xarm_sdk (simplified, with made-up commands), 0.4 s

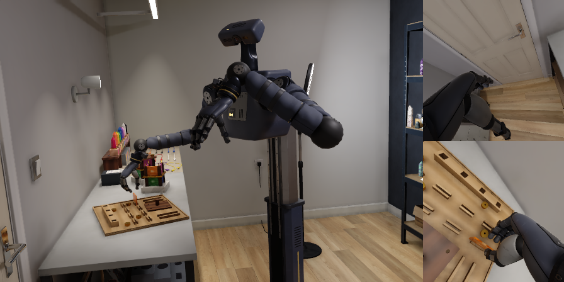R 385 -572 92, -21 -1 -98, 97 -12 -20, 20, tips 15 27 125, 21 63 126, 4 62 125, -13 68 122, -28 70 110. L 457 320 435, 0 0 -100, -100 0 0, 96, tips 15 12 123, 21 -106 124, 4 -106 125, -13 -107 122, -28 -104 102. Base. Camera 1071 1307 625, -52 -84 -16, -84 54 -6
right.set_servo_cartesian([385.2, -572.2, 91.9, -168.3, 1.9, 83.6])
right.set_gripper_position(177)
right.move_thumb(14.9, 27.4, 124.7)
right.move_index(21.2, 62.6, 125.9)
right.move_middle(3.8, 62.1, 125.2)
right.move_ring(-12.7, 68.1, 121.6)
right.move_little(-27.9, 69.6, 109.6)
left.set_servo_cartesian([457.0, 319.7, 435.5, 179.8, 0.1, -89.9])
left.set_gripper_position(850)
left.move_thumb(15.0, 12.0, 123.1)
left.move_index(21.1, -105.7, 124.2)
left.move_middle(4.0, -106.2, 125.3)
left.move_ring(-12.6, -106.9, 121.5)
left.move_little(-28.2, -104.4, 102.2)
base.move(0.0, 0.0, 0.0)

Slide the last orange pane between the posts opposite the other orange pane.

right.set_servo_cartesian([384.8, -572.1, 64.9, -168.4, 1.9, 83.7])
right.set_gripper_position(172)
right.move_thumb(15.0, 27.5, 124.7)
right.move_index(21.2, 62.1, 125.9)
right.move_middle(3.7, 61.3, 124.5)
right.move_little(-27.8, 69.8, 109.6)
left.set_servo_cartesian([456.9, 319.5, 435.5, 179.8, 0.1, -89.9])
